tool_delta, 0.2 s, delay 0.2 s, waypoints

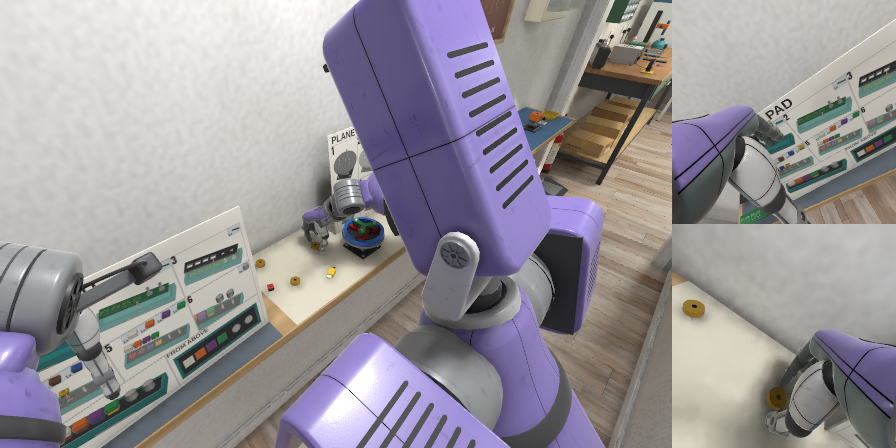R -41 640 753, 0 100 0, -70 0 71, 23, tips 15 20 124, 15 73 125, 6 44 74, -10 40 66. L -276 370 227, 0 100 0, 76 0 -65, 96, tips 15 12 123, 21 -106 124, 4 -106 125, -13 -107 122. Base. Camera 1544, 2 61 80, 100 -3 0

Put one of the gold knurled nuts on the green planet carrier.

R500500506500500500498t500503500i500498500m500500501r499500500 L500500500 B500500500
